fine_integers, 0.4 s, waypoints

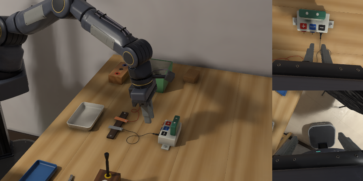R 444 44 275, 0 0 -100, 0 -100 0, 110. L 582 576 77, 11 14 -98, 77 -63 0, 18. Camera 1391 233 724, -80 29 -53, 35 94 0
44361,4369,27475,31404,26,-32,11000,58169,57610,7661,-27590,-13099,-2497,1826

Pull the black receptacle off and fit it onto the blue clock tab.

44353,4359,27477,31415,26,-14,11000,60088,58613,2938,-27533,-13219,-2476,1826
